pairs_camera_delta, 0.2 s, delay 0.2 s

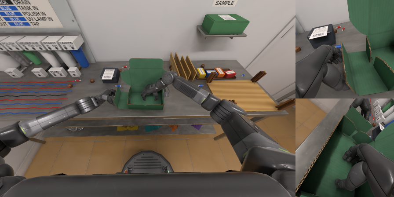R 14 3 692, -1 58 81, -100 -7 4, 59, tips 16 7 124, 21 81 125, 4 81 125, -12 83 122, -27 86 109. L -214 3 677, 45 34 82, 14 89 -44, 63, tips 11 -8 124, 21 -86 126, 4 -86 125, -12 -87 122, -27 -88 109. Base. Head -1 51. Camera 574, 0 -60 -80

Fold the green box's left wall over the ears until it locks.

R: position x=+3 y=+14 z=+14 rotation rx=-0.4 ry=-0.1 rz=-0.2 grip=-2 thumb thumb_x=-1 thumb_y=+4 thumb_z=+0 index index_x=+0 index_y=+2 index_z=+0 middle middle_x=+0 middle_y=+2 middle_z=+1 little little_x=+0 little_y=+0 little_z=+0 | L: position x=+24 y=-21 z=-31 rotation rx=+5.0 ry=-3.9 rz=+3.5 grip=+1 thumb thumb_x=+7 thumb_y=+1 thumb_z=+0 index index_x=+0 index_y=+1 index_z=+0 middle middle_x=+0 middle_y=+0 middle_z=+0 ring ring_x=+0 ring_y=+0 ring_z=+0 little little_x=+0 little_y=-1 little_z=+0 | base forward=+0 left=+0 turn_left=+0.0
